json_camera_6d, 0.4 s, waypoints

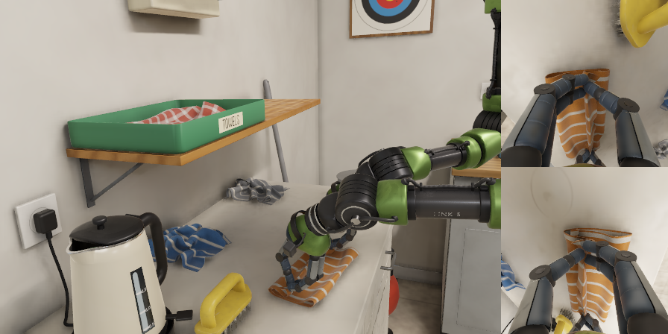R 199 181 996, -20 90 38, 87 34 -36, 0, tips 0 -8 143, 12 6 145, -12 5 145. L 88 233 822, -20 90 38, -74 -40 55, 0, tips 0 8 143, 12 -3 144, -12 -4 144. Base. Camera 482, -5 -96 -26
{"right": {"position": [0.199, 0.181, 0.996], "rotation": [0.455, -0.257, 0.852, 0.868, 0.342, -0.360], "gripper": 0.000, "thumb": [0.000, -0.008, 0.143], "index": [0.012, 0.006, 0.145], "middle": [-0.012, 0.005, 0.145]}, "left": {"position": [0.088, 0.233, 0.822], "rotation": [-0.642, 0.170, -0.747, -0.739, -0.395, 0.545], "gripper": 0.000, "thumb": [0.000, 0.008, 0.143], "index": [0.012, -0.003, 0.144], "middle": [-0.012, -0.004, 0.144]}, "base": [0.000, 0.000, 0.000]}

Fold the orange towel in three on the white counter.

{"right": {"position": [0.226, 0.184, 0.980], "rotation": [0.485, -0.257, 0.836, 0.874, 0.169, -0.456], "gripper": 0.040, "thumb": [0.000, -0.029, 0.146], "index": [0.012, 0.029, 0.146], "middle": [-0.012, 0.027, 0.147]}, "left": {"position": [0.111, 0.234, 0.810], "rotation": [-0.615, 0.222, -0.757, -0.788, -0.208, 0.580], "gripper": 0.039, "thumb": [0.000, 0.029, 0.146], "index": [0.012, -0.027, 0.147], "middle": [-0.012, -0.028, 0.147]}, "base": [0.000, 0.000, 0.000]}
